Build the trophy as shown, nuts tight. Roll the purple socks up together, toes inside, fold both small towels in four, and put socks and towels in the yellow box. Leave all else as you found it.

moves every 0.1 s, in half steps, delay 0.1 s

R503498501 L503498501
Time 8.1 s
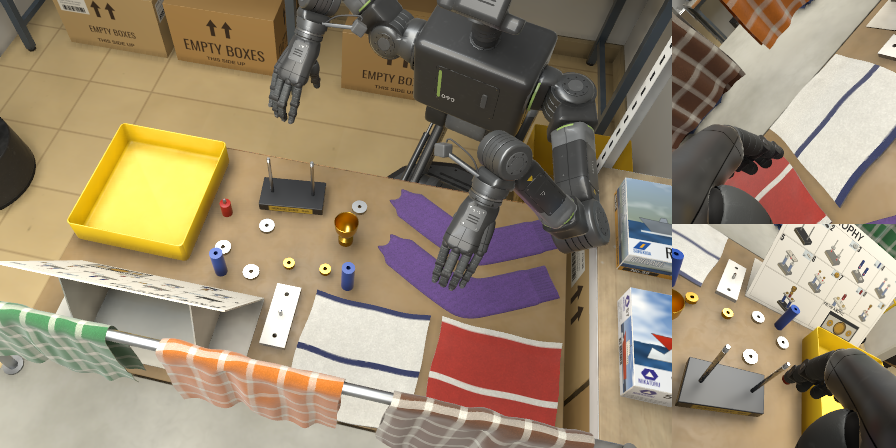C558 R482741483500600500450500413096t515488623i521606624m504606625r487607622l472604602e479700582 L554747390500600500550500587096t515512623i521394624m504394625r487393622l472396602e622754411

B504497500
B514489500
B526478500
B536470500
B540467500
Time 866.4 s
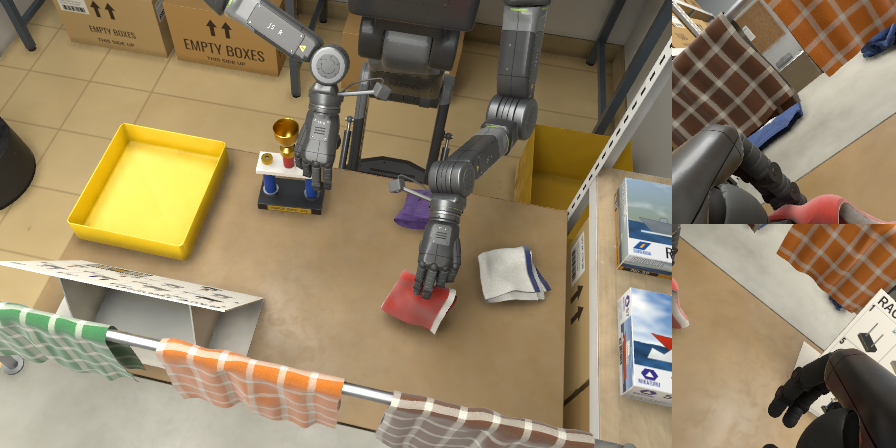C558 R495740430500600500479500402021t515529624i524565625m506565625r490540566l479539559e436662492 L542762378490588454519547586002t509468624i524453625m506448627r490457556l478458551e598751482

hold
hold
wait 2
L501496494496500501500
L499496486494500501500e505490488
L494496475490500502500e511484479
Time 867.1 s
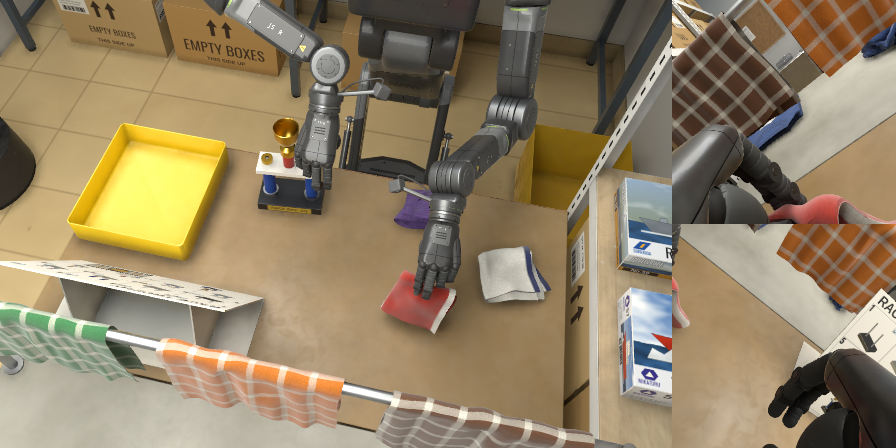C558 R495740430500600500479500402021t515529624i524565625m506565625r490540566l479539559e436662492 L542761378490588453519548586002t509468624i524453625m506448627r490457556l478458551e598751482

L495496470488500503500e510482475
L496508476486500503500m498520488e507492488
L500516490486500503500e505502503
L502524510488500503500e507514519
L506520525490500502500e514516525
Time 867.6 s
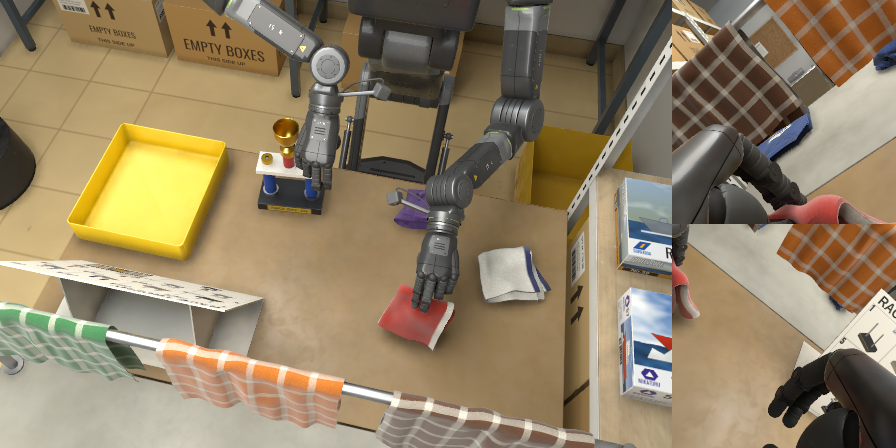C558 R495740430500600500479500402021t515529624i524565625m506565625r490540566l479539559e436662492 L540763372489583445518556581002t509468624i524453625m507448627r490457556l478458551e600748478

L509514537492500502500e520518530
L510506541
L510504543
L510502543
L508502541
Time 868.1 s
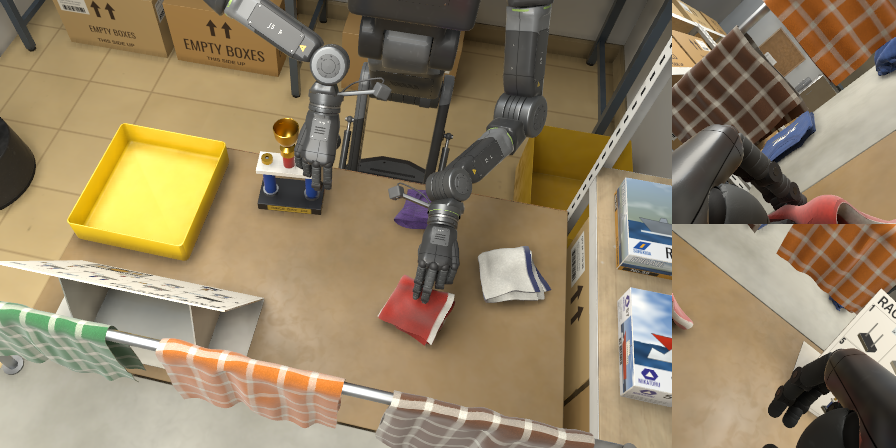C558 R495739430500600500479500402021t515529624i524565625m506565625r490540566l479539559e436662492 L542766380488580441517560578002t509468624i524453625m507448627r490457556l478458551e605753486

L507500535
L507500527
L507500519
hold
L501498504
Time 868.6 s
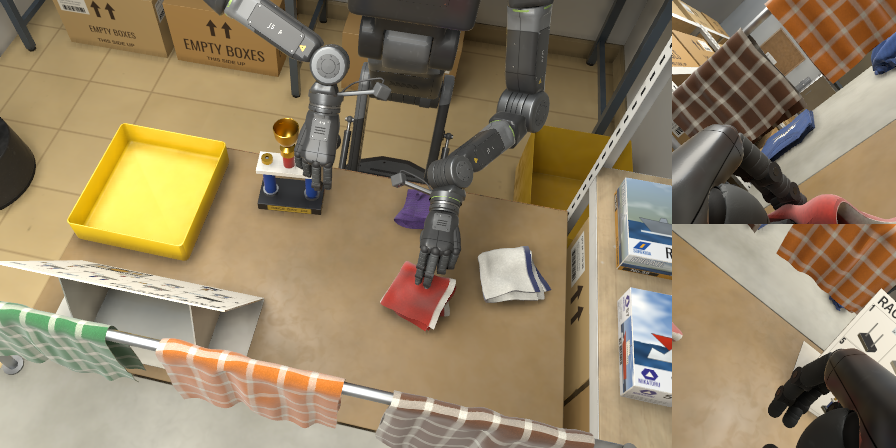C558 R495740430500600500479500402021t515529624i524565625m506565625r490540566l479539559e436662492 L544767387488580441517560578002t509468624i524453625m507448627r490457556l478458551e608756492

hold
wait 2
L502500510496500501500
L505504519490500502500
L508510531486500503500
L509512537484500504500
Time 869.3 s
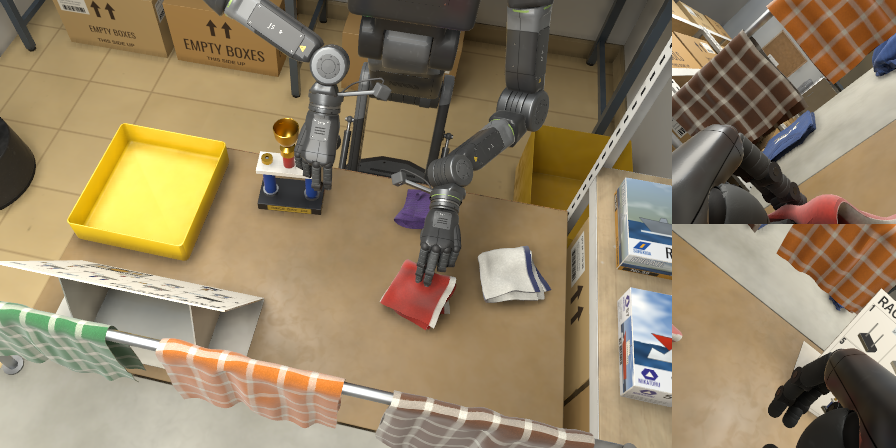C558 R495740430500600500479500402021t515529624i524565625m506565625r490540566l479539559e436662492 L544768389487578439517562576002t509468624i524453625m507448627r490457556l478458551e608757494

L507516539488500503500
L507516537
L508518533e511508530
L507518527502500500500e513504521
L505514521
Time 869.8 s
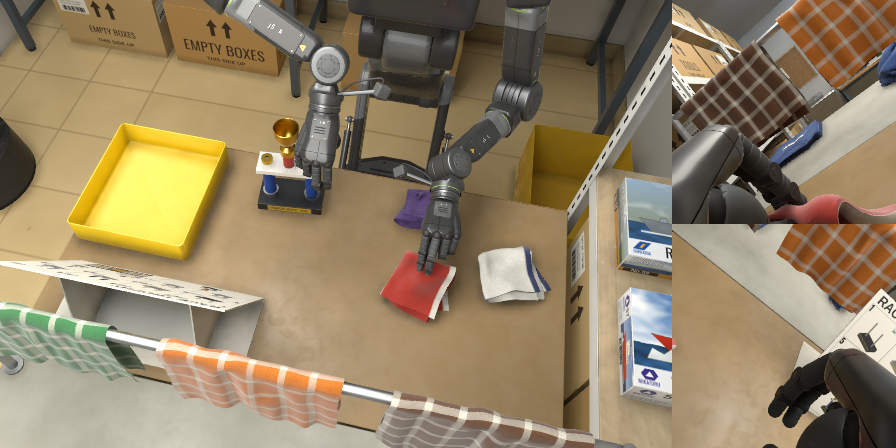C558 R495739430500600500479500402021t515529624i524565625m506565625r490540566l479539559e436662492 L546772397486573433516568572002t509468624i524453625m507448627r490457556l478458551e609761506

L504508516
L502502510
hold
hold
hold
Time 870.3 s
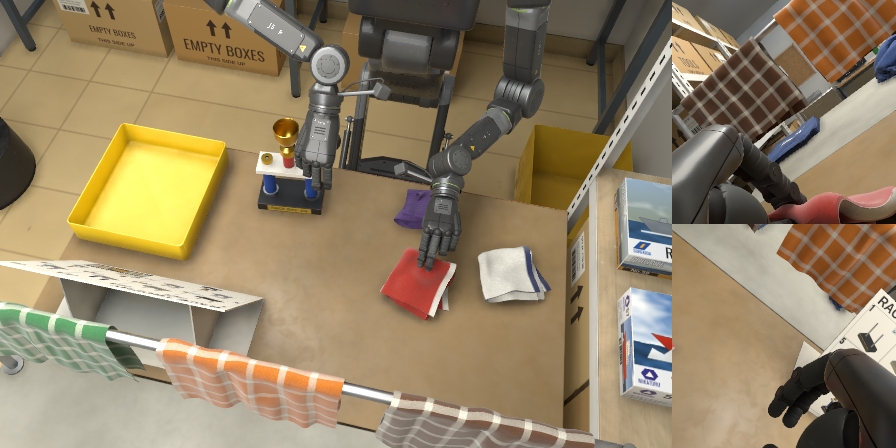C558 R495740430500600500479500402021t515529624i524565625m506565625r490540566l479539559e436662492 L547774401486574434516567572002t509468624i524453625m507448627r490457556l478458551e610761509

L502506508504500499500
L503514514508500498500
L505522519510500498500
L506526523512500497500
L506530523514500497500
L507532521514500497500
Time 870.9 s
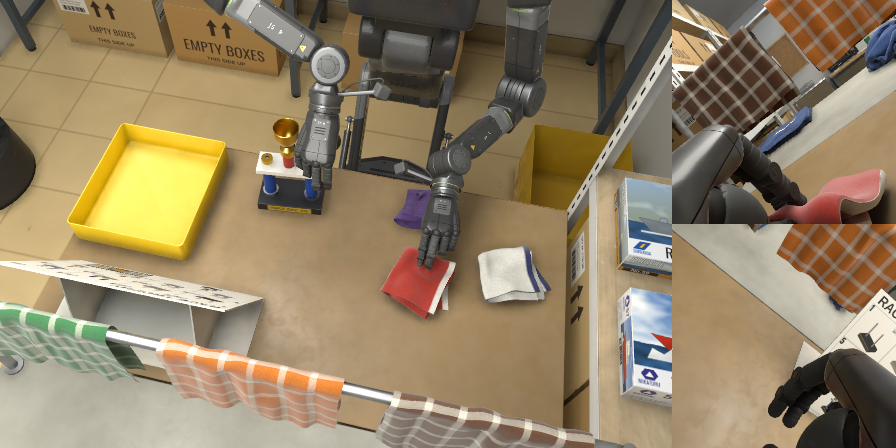C558 R495740430500600500479500402021t515529624i524565625m506565625r490540566l479539559e436662492 L547779404487578439517562576002t509468624i524453625m507448627r490457556l478458551e611761510

L507536519514500497500
L504534517514500499500
L503524512512500499500
L502514508
L501506504504500499500
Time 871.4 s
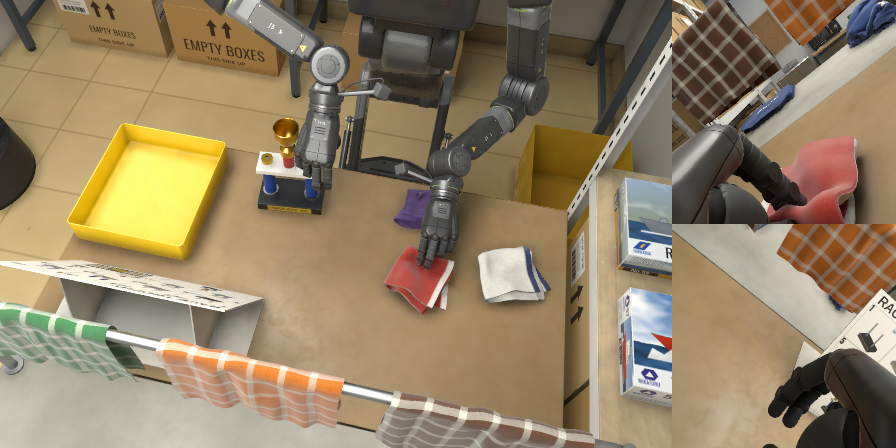C558 R495740430500600500479500402021t515529624i524565625m506565625r490540566l479539559e436662492 L549787408489585448518553583002t509468624i524453625m507448627r490457556l478458551e613761511

hold
hold
hold
L501500504t509467487i495512494m498517490r499500501
L501502506t507483495i500495501m499503495r500501504l500501501
L502502508t506501499i500484501m500488498r500503508l501502506
